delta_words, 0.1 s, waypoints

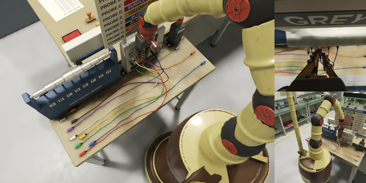R 46 811 548, -4 100 5, 80 0 60, 12. Camera 986, 2 92 40, 100 -2 0

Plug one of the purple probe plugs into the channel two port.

R left 7 away 9 tipaway 0 close 12
